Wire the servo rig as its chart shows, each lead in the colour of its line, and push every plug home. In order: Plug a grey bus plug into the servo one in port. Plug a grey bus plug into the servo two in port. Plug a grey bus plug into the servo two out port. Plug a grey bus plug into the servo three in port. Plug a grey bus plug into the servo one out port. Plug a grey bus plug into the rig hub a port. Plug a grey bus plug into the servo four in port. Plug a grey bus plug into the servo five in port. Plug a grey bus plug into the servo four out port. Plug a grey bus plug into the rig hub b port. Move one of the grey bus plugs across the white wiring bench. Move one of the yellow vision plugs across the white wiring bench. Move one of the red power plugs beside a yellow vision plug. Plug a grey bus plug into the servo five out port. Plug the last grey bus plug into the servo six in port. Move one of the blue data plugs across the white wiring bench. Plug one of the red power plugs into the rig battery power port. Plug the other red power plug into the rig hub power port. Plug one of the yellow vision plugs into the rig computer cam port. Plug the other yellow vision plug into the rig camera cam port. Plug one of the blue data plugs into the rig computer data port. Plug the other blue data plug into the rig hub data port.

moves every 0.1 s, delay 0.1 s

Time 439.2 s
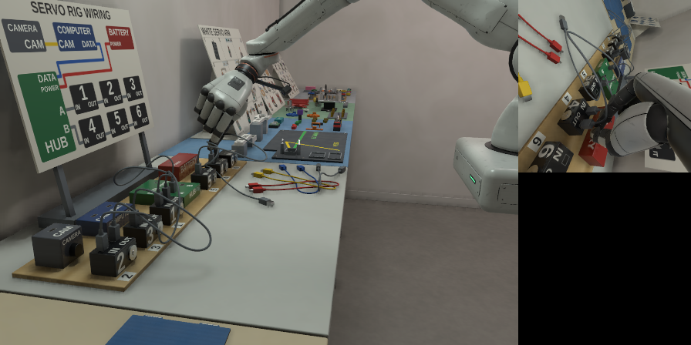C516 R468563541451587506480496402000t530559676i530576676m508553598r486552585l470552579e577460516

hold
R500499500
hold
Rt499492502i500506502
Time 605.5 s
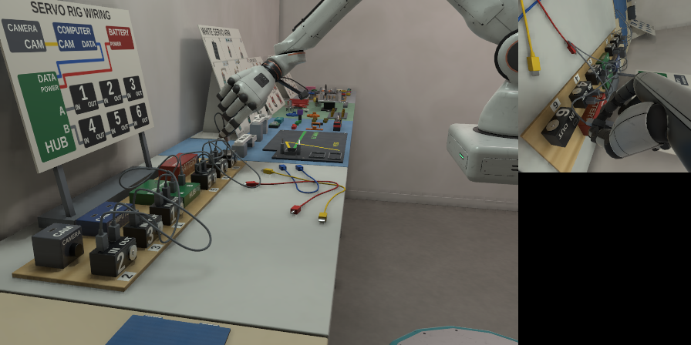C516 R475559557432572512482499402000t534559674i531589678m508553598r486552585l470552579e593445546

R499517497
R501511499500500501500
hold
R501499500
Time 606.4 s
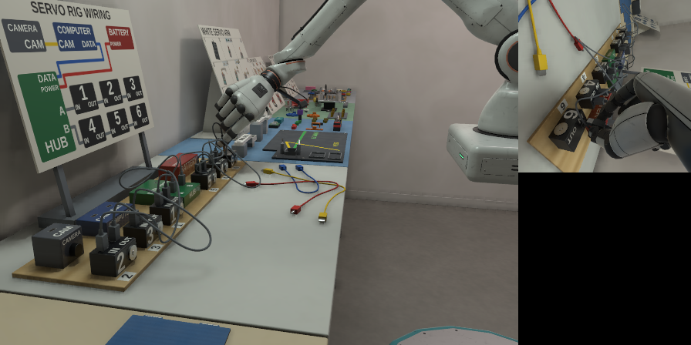C516 R474564557431571513482500402000t534559674i531589678m508553598r486552585l470552579e591447546

R502502501502494508500
R501501501501494509500
R501502501501493509500
R501502501502493508500
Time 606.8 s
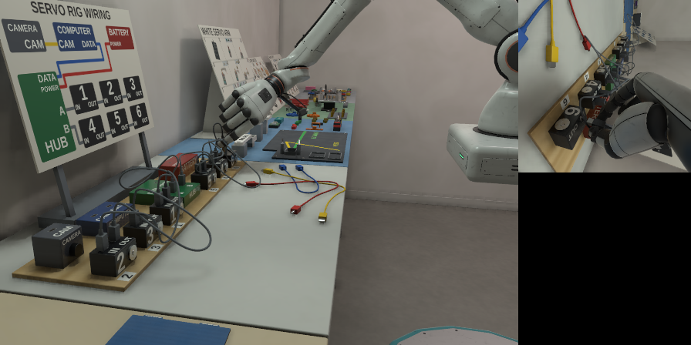C516 R474565557422562507491500400000t534559674i531589678m508553598r486552585l470552579e591449549

R501502501502494508500
R501501501502494508500
R501501501501496505500
hold
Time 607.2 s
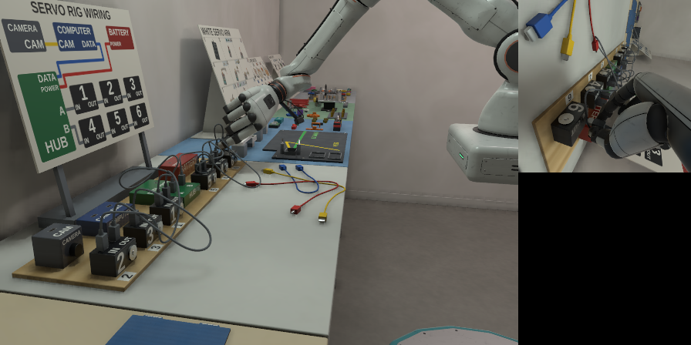C516 R474565557415552501500503400000t534559674i531589678m508553598r486552585l470552579e589453552

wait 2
R501500499
R501501499
hold
R501500500
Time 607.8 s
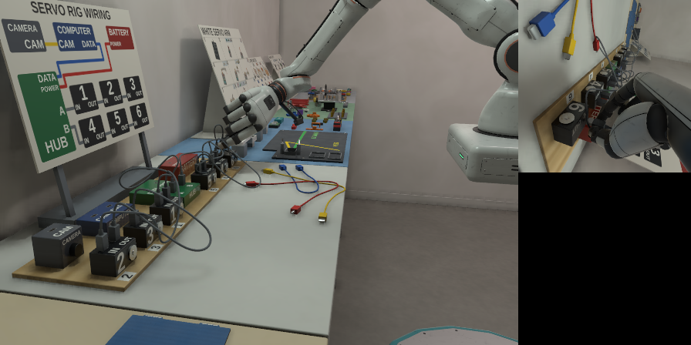C516 R474566557414552501500502400000t534559674i531589678m508553598r486552585l470552579e589454552

R501501500
R501502500
R501502500
R501502499
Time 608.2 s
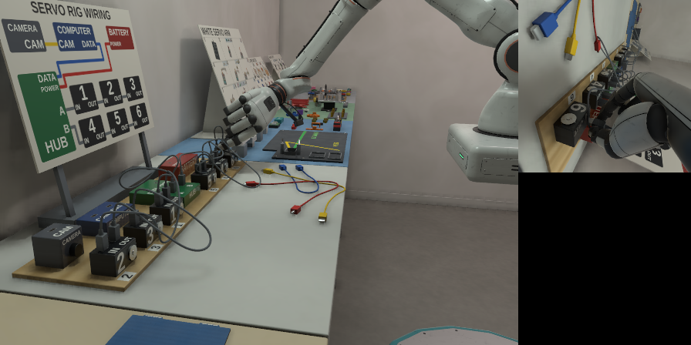C516 R474566557414552501500502400000t534559674i531589678m508553598r486552585l470552579e589454553

R501503499
R501503499
R501502500
hold
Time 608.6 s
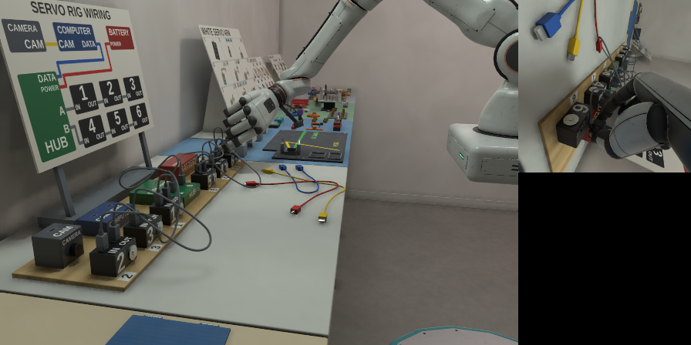C516 R474567557414552501500502400000t534559674i531589678m508553598r486552585l470552579e588455553

hold
hold
R501502499
R501503499
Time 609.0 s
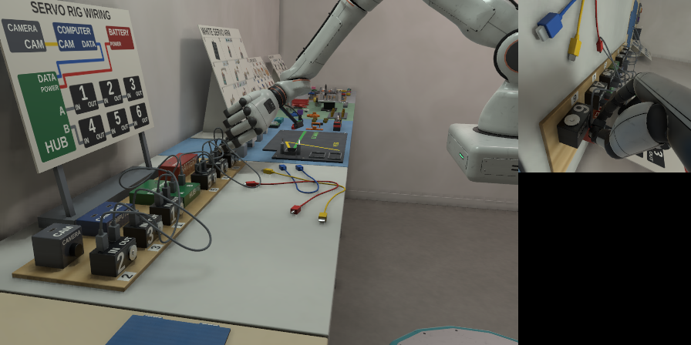C516 R474568557414552501500502400000t533559674i530589678m508553598r486552585l470552579e588455553

hold
hold
R501500500
R501499500
hold
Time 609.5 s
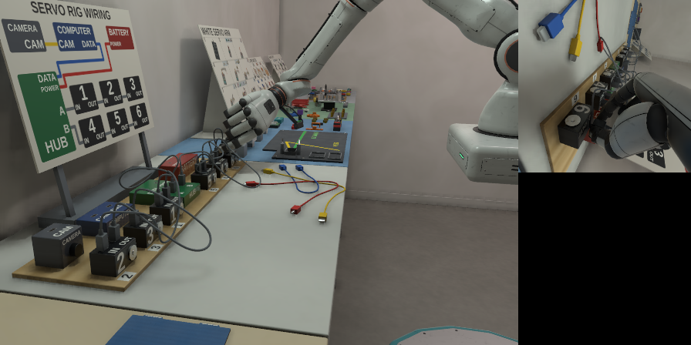C516 R474568557414552501500502400000t533559674i530589678m508553598r486552585l470552579e588455553

hold
R501499500t502491500i500499500
Rt503491499i499500500
Rt504491499i500501500
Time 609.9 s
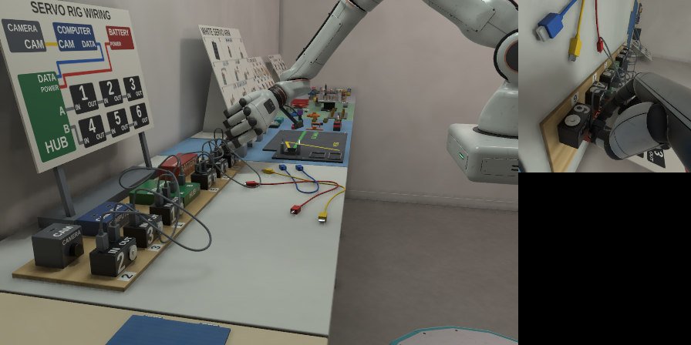C516 R474568557414552501500502400000t535553674i530589678m508553598r486552585l470552579e588455553

Rt501495500
Rt498501501i501499500
Rt497504501i501498500
Ri501497500
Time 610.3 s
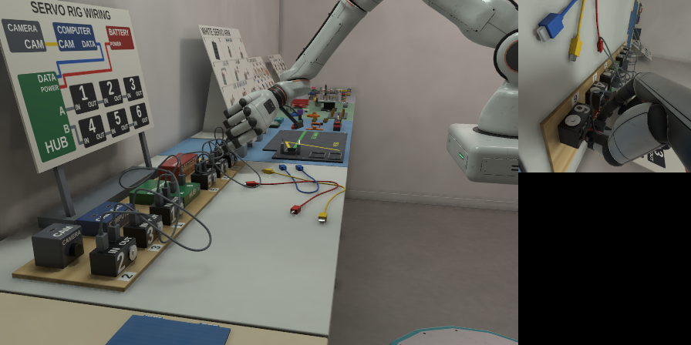C516 R474568557414552501500502400000t535550674i531590679m508553598r486552585l470552579e588455553

Ri500497499
Ri499496499
hold
Ri498496499
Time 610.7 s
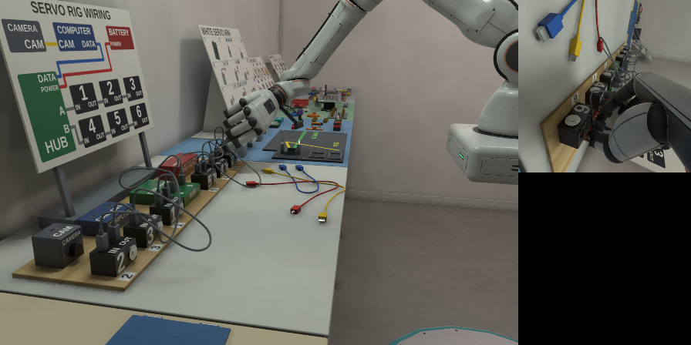C516 R474568557414552501500502400000t534552675i531589679m508553598r486552585l470552579e588455553

hold
R500498500i499498499
R500494500499500497500i500499499
R500491499497501494500i501500499
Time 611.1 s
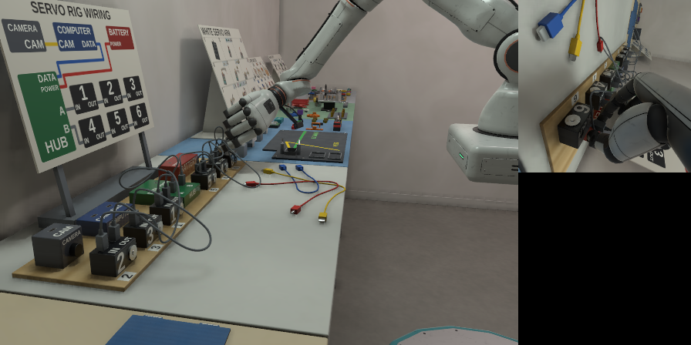C516 R474568557415553501500502400000t534552675i529589678m508553598r486552585l470552579e588455553

R500490499496502490500i502500500
R500492499496503486500i503500500
R499492499496503485500i502499501
R499493498496504485500
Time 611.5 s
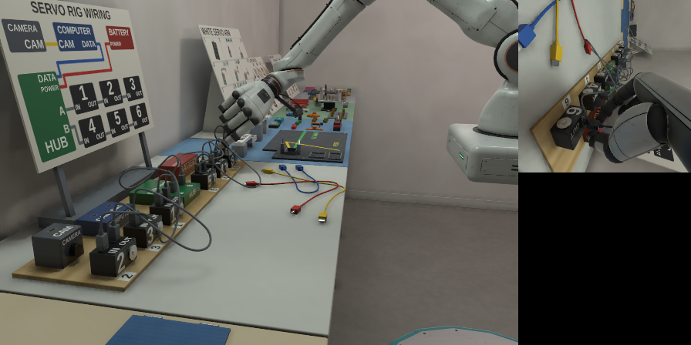C516 R474565557425566500497497400000t534552675i532590678m508553598r486552585l470552579e589453551

R499493499497505486500i498498501
R499493499498506486500i497497500
R499493498499506487500i497496499
R499494498499506489500i497499499
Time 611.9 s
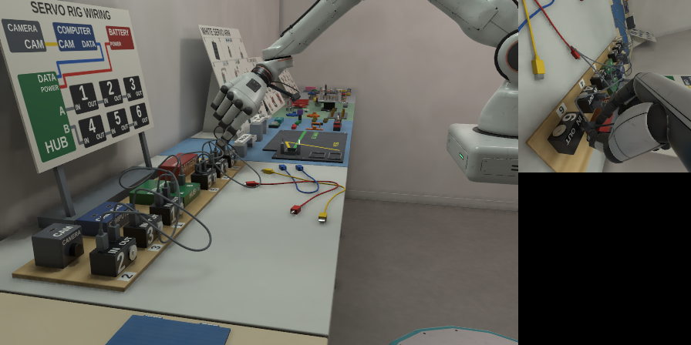C516 R474563556443582503487495401000t534552675i530588679m508553598r486552585l470552579e588453548

R500495499500505491500i499502500
R501496499500504494500t498498501i501503500
Rt497495502
Rt497494502i501502499
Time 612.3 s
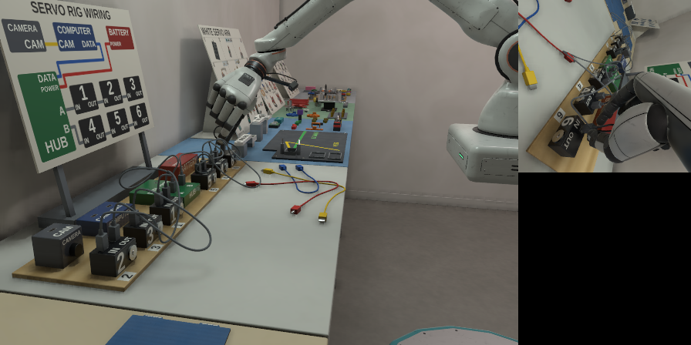C516 R474562556452587506481496402000t532551676i530590679m508553598r486552585l470552579e587452547

Rt498495501
Rt498497501
Ri500495500
hold
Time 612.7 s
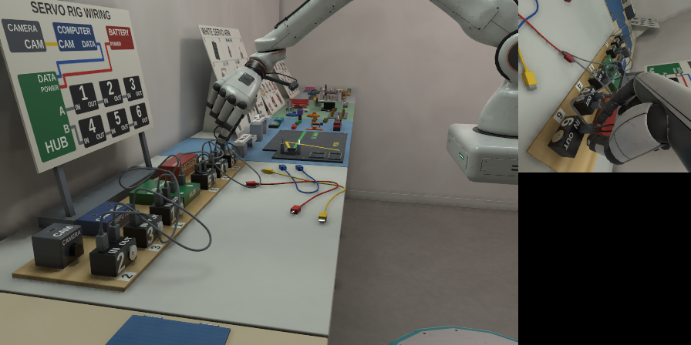C516 R474562556451587506481496402004t530546677i530590678m508553598r486552585l470552579e587452547

hold
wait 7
R501499499
hold
R500499499
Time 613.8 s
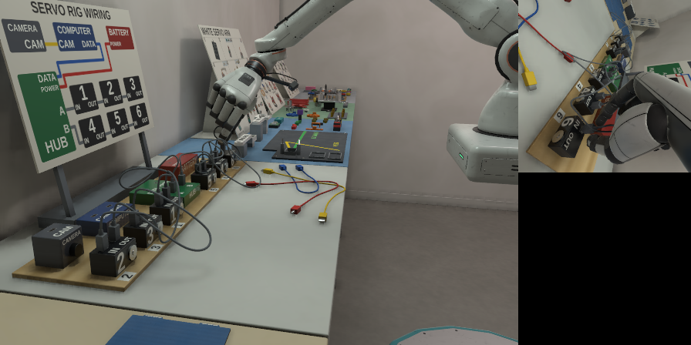C516 R474563556451587506481496402002t530546677i530586678m508553598r486552585l470552579e587452547

hold
hold
hold
Rt501516497i500489496
hold
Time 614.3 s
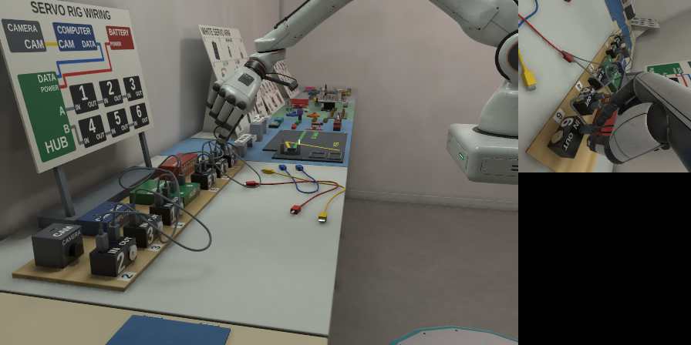C516 R474563556451587506481496402000t530549677i530583677m508553598r486552585l470552579e587452547

Rt501514498i500489496
Ri500489495
Rt502510498
Rt503515495i499489496
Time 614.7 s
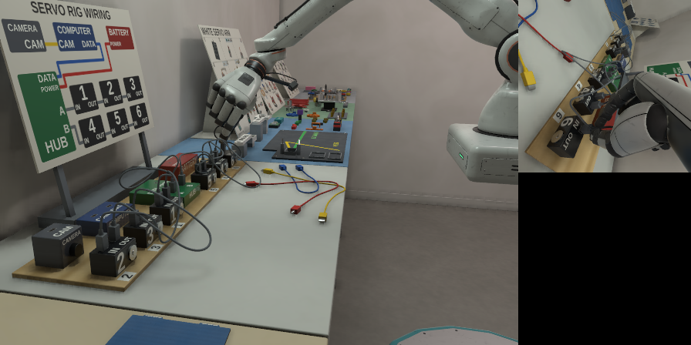C516 R474562556451587506481496402000t529557677i531578675m508553598r486552585l470552579e587452547

Rt504520492i499489496
Rt503521491
Rt504523489
Rt504525489i498489495
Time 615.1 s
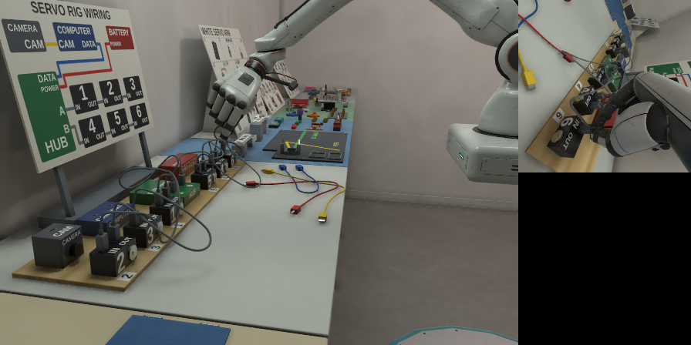C516 R474562556451587506481496402000t529559676i531579675m508553598r486552585l470552579e587452547

hold
hold
hold
R500499500
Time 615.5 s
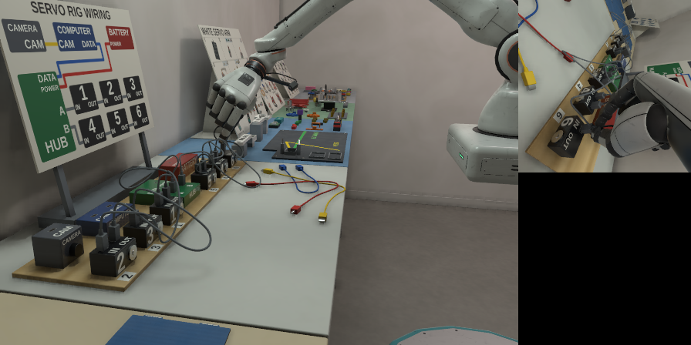C516 R474562556451587506481496402000t529560675i530580675m508553598r486552585l470552579e587452547

R499499500
R499501500
R500503500
R500505500
